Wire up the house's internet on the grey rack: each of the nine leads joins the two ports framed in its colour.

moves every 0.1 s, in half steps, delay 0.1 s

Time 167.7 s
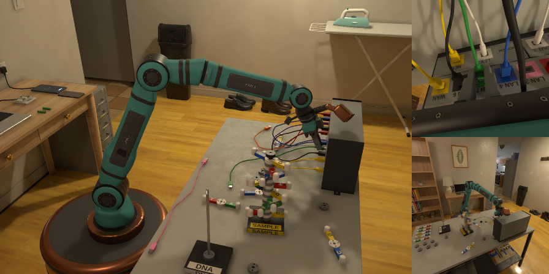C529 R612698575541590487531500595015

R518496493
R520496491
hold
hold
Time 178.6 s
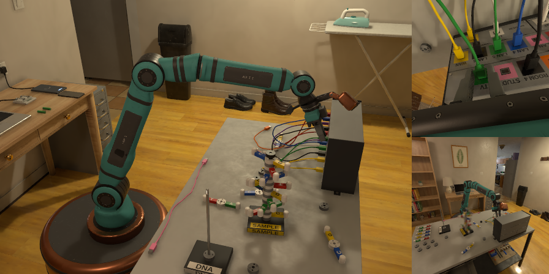C529 R609681564541590487531500595024

R390480527499474499500
R363496535500458500500
R348510539501444501500
R345522539501438501500
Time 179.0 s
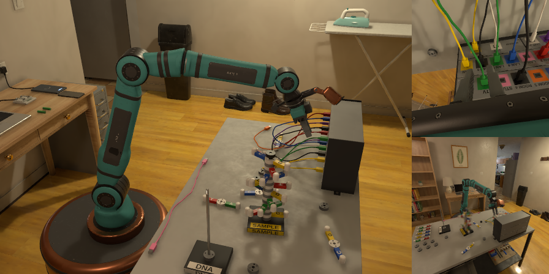C529 R593678568543590491519501598024

R345530539501434501500
R345534539501434501500
R345536539501434501500
R345538539501434501500
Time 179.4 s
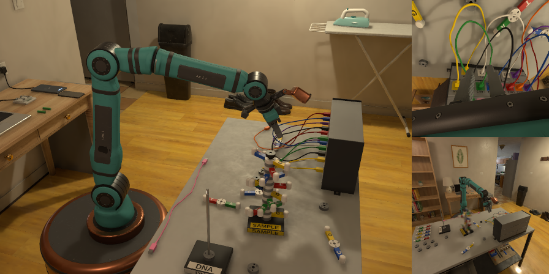C529 R566683575543590508480501598024

R345542539501434501500
R345546539501432501500
R346548538501434501500
R348552536501434501500
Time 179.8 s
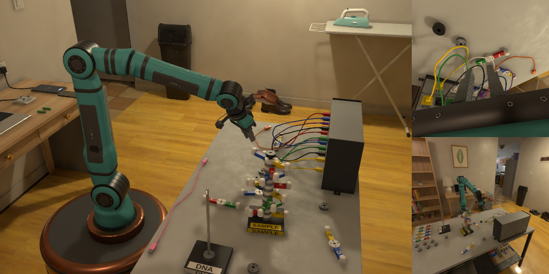C529 R539690582537590524443501582024

R348556536501434501500
R351562533501436501500
R358568532500444503500
R380570526500458503500
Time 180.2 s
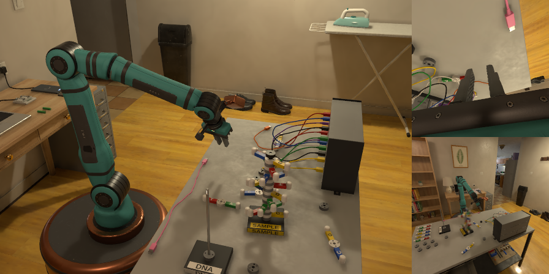C529 R513700588525590537416501554024

R415566518500476503500
R452550509
R479528505
hold
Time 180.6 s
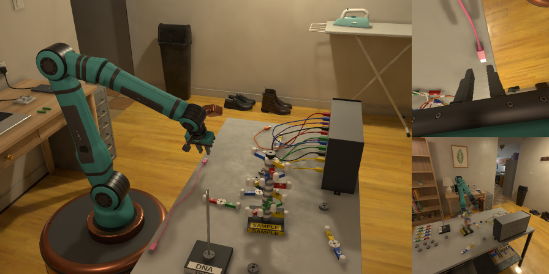C529 R496712592517590541407501537024

hold
hold
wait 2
R501498501
hold
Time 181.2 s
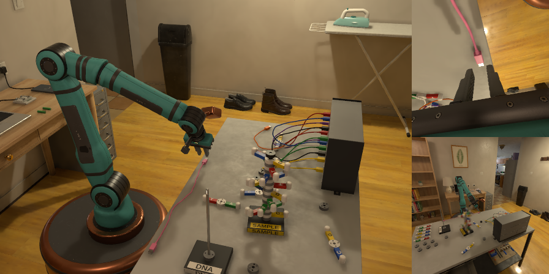C529 R495713592516590541407500537024

hold
R499498501
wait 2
R499516501
R499534504
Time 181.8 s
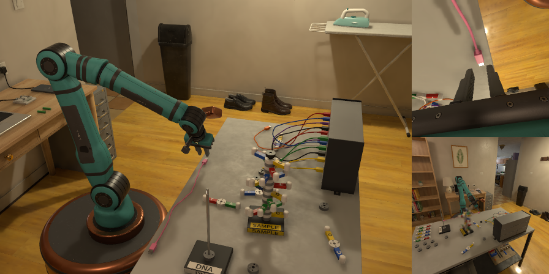C529 R496713592516590541407500537024

R500546506501498501500
R499544507
R500534506
R499526504
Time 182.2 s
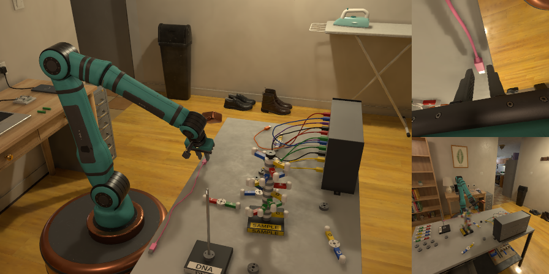C529 R496720593515590541407500536024

R499514501
hold
hold
hold
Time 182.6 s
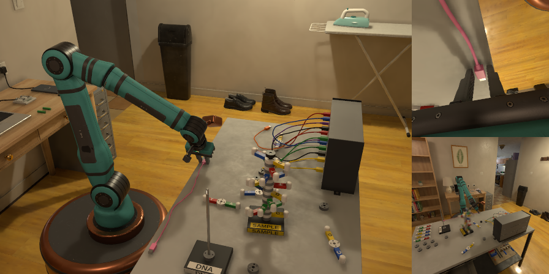C529 R496724594515590541407499536024

R497498500500500500476
hold
hold
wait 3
R502472507500502500500
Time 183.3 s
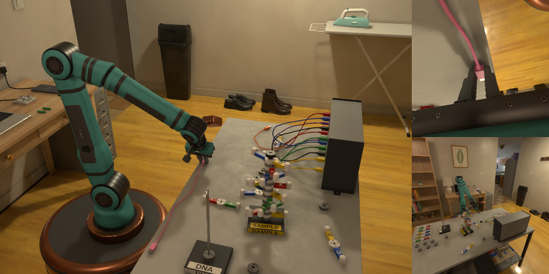C529 R496724594515590541407499536015

R507442515500504500500
R522410544501510499500
R534398572501518499500
R551400600501524499500
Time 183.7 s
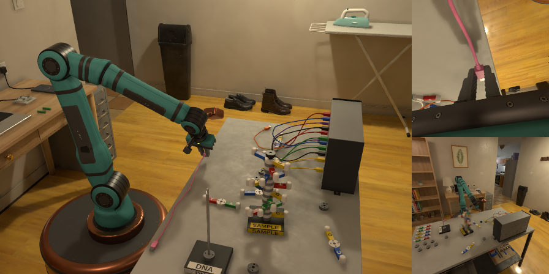C529 R498714598517590541408499539015

R561408612501526499500
R572418618503528497500
R581426620503530497500
R589430617503532497500
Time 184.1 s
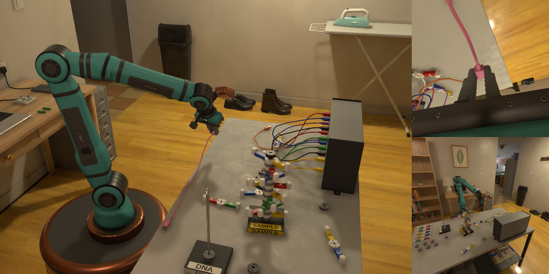C529 R509698617523590537416500554015

R596432610503534497500
R606430597501536499500
R616426579501540499500
R627422550501546499500
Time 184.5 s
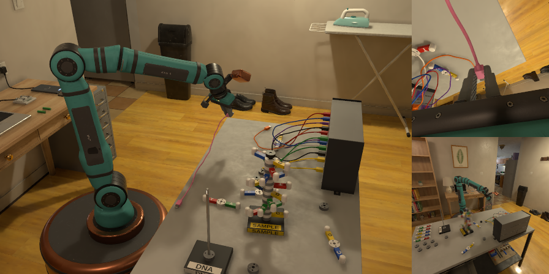C529 R527686636531590532429500570015

R633418521501552499500
R634420485499558499500
R632428458499564499500
R629440436497566500500
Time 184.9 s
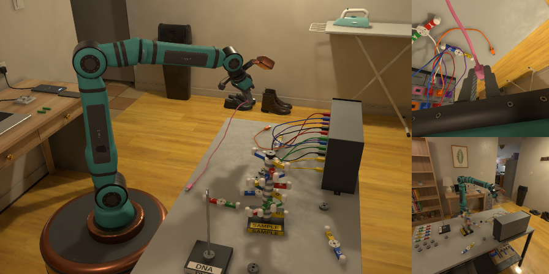C529 R550673639539590521455499589015

R628452420499566499500
R627472409497562500500
R627492401499556499500
R623522399497546500500
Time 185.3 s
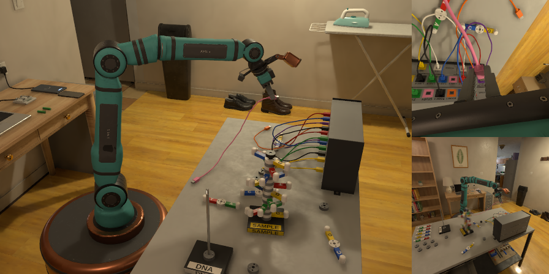C529 R573665626543590504493499600015

R619546403499540499500
R612572411499534499500
R605590421499530499500
R598606428499526499500
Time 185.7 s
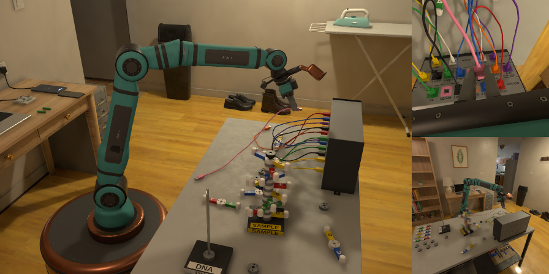C529 R594674610543590493517499599015

R588612438500522500500
R576604451500516500500
R559586465500510500500
R542552477
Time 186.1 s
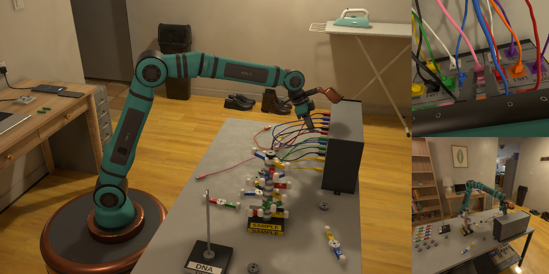C529 R610693600542590488529499596015

R528522485499502499500
hold
R506496497
hold
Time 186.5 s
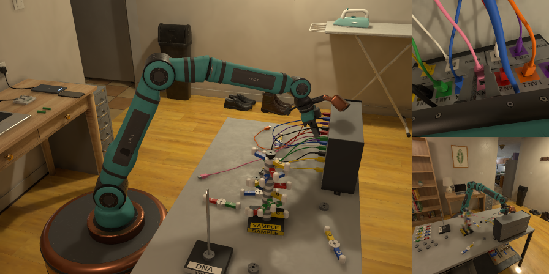C529 R615698597542590487531500595015

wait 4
R496496499
hold
hold
hold
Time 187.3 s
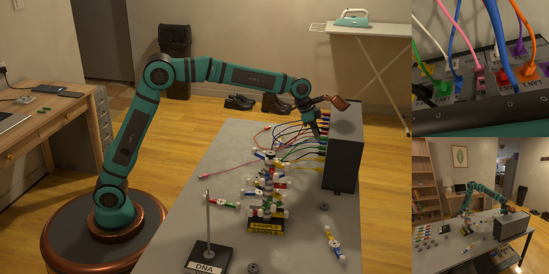C529 R615698597542590487531500595015

R501496496
R507496493
R511496491
R513498493
R514496494
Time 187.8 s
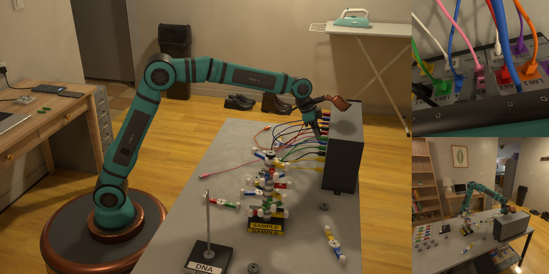C529 R616698596542590487531500595015

R514496494
R515496493
R517496491
R520498491
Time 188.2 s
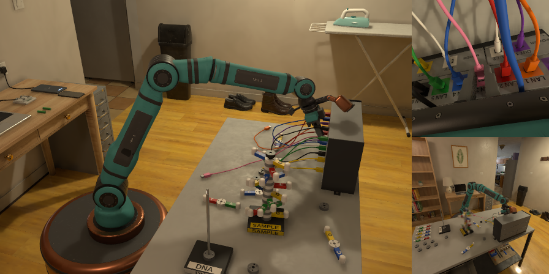C529 R619698596541590487531500595015

R522498491
R520498491
hold
R504498496
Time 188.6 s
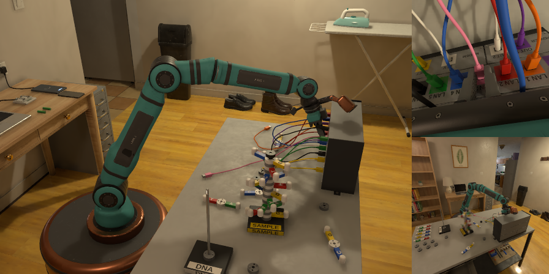C529 R620698595540591487531500595015

R497498500
R496498499
hold
hold
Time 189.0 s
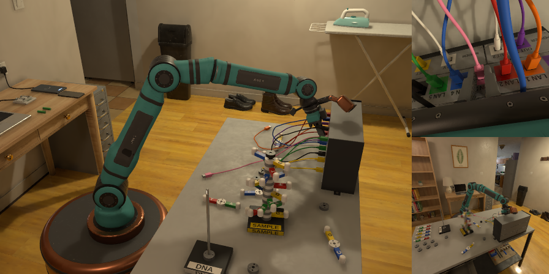C529 R620698595542590487531500595015

R497498497500500500510
R497498497500500500509
hold
hold
